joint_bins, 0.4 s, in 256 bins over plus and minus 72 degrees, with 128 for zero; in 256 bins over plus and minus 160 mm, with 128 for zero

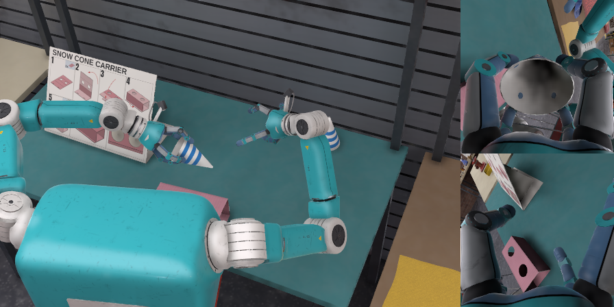R joints 33 38 8 109 -101 85 -24, 516 -253 272, 47 73 -50, -26 -43 -87, 75, tips 0 -44 124, 96 0 109, 0 44 123, -96 0 109. L joints 87 46 -72 113 -78 35 4, 391 -57 274, 0 -81 -58, 24 -56 79, 64, tips 0 39 123, 38 0 123, 0 -38 123, -38 0 123. Torso joints 442. Base. Camera -785 -452 1536, 67 15 -72, 15 -99 -7

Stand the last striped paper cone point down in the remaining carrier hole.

140 136 117 106 114 130 105 151 128 128 128 128 128 128 128 128 128 128 128 128 149 111 118 120 127 150 146 99 128 128 128 128 128 128 128 128 128 128 128 128 129 128 128 128
